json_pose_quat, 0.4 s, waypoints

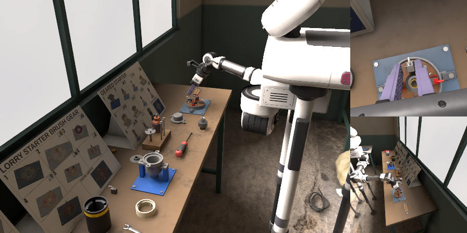R 636 -512 88, 49 -1 -87, -1 -100 0, 21. Base. Camera 200 1054 793, 28 -84 -47, -95 -31 -3
{"arm": {"position": [0.636, -0.512, 0.088], "rotation": [0.003, 0.967, -0.004, 0.253], "gripper": 0.021}, "base": [0.000, 0.000, 0.000]}

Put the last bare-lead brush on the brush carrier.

{"arm": {"position": [0.646, -0.466, 0.102], "rotation": [0.028, 0.967, 0.089, 0.236], "gripper": 0.032}}
